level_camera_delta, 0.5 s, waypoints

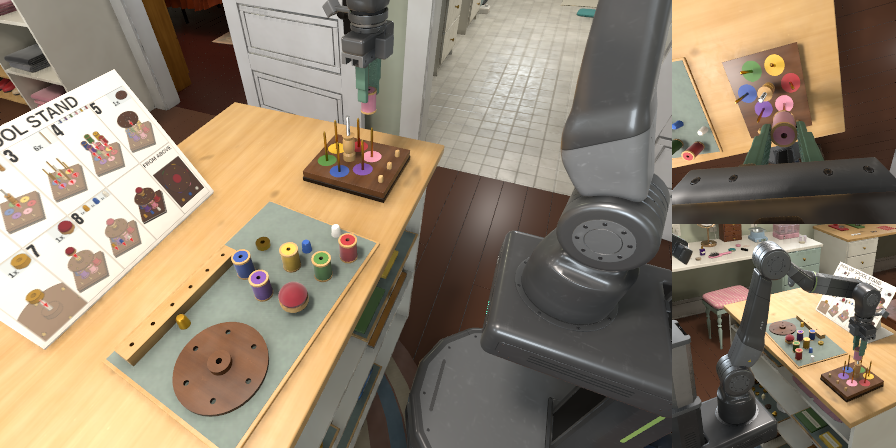R 43 356 726, 0 100 0, 58 0 81, 31. Base. Camera 541, -5 71 70, 100 6 0

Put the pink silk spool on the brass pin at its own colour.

R506559495500500500491 B500500500
